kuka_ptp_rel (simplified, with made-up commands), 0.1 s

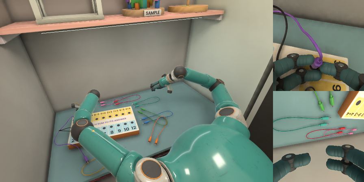R joints 94 74 -29 124 69 -88 -18, 572 -180 192, 66 20 -72, -1 97 26, 22, tips 0 -20 129, 12 19 131, -12 19 131. L joints 120 53 -84 59 57 -91 -156, 738 354 67, 28 60 -75, 96 -23 18, 2, tips 0 11 129, 12 -14 131, -12 -2 127. Torso joints 300. Base. Camera -77 373 716, 72 -44 -54, -55 -84 -4

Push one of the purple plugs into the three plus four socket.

R: GRIP(22.2)
L: PTP_REL {A1 -0.04, A2 -0.26, A3 0.94, A4 -1.96, A5 1.72, A6 0.16, A7 -2.04}
L: GRIP(0.0)
